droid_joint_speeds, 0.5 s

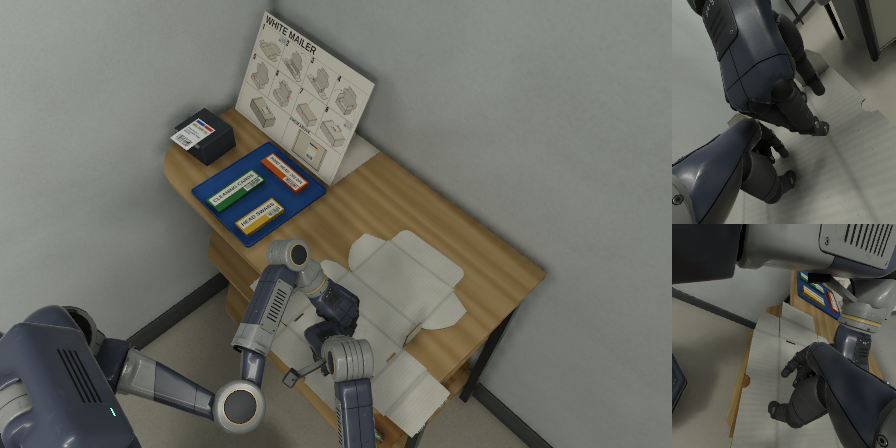R joints 24 55 -53 100 65 -92 -15, 443 -19 894, -1 -3 -100, 33 94 -3, 24, tips 15 20 125, 15 74 125, 6 44 74, -10 40 66, -22 39 59. L joints -51 73 75 82 -31 -103 -101, 533 17 866, 15 2 -99, -18 98 -1, 10, tips 15 -30 122, 16 -65 123, 6 -44 72, -10 -40 65, -21 -39 59. Torso joints 478. Base. Camera 138 -394 2019, 41 43 -80, 73 -69 0

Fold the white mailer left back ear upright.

[0.00, 0.00, 0.00, 0.00, 0.00, 0.00, 0.00, 0.74, 0.000, 0.000, 0.000, 0.000, 0.000, 0.000, 0.000, 0.000, 0.000, 0.000, 0.000, 0.000, 0.000, 0.000, 0.000, 0.00, 0.00, 0.00, 0.00, 0.00, 0.00, 0.00, 0.51, 0.001, 0.019, 0.000, -0.001, -0.019, -0.002, 0.000, 0.000, 0.000, 0.000, 0.000, 0.000, 0.000, 0.000, 0.000, 0.000, 0.000, 0.000, 0.000]
